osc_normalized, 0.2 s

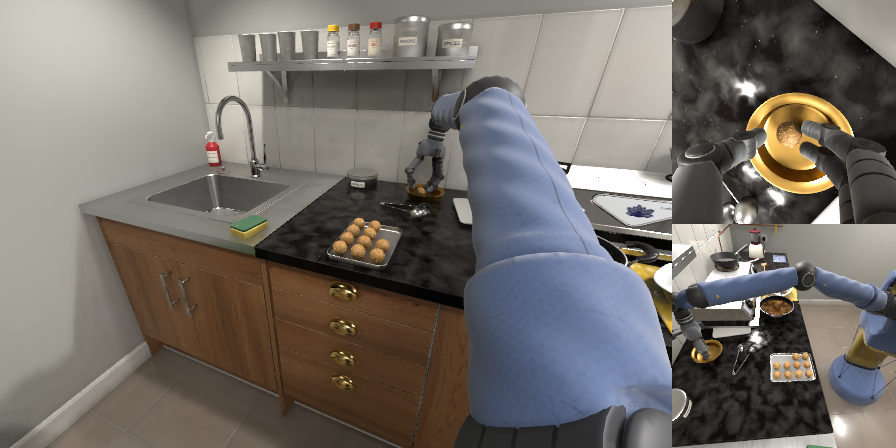R 699 -1053 48, 10 17 -98, -50 -85 -20, 44, tips 0 -34 177, 15 32 178, -15 32 178. Base. Head -43 26. Camera 122 -72 422, 66 -61 -44, -68 -73 0

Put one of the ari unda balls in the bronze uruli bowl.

[0.037, 0.027, 0.014, 0.027, -0.022, -0.001, 0.42, 0.000, 0.000, 0.000, 0.000, 0.000, 0.000, 0.000, 0.000, 0.000, 0.000, 0.000, 0.001, 0.000, 0.000]
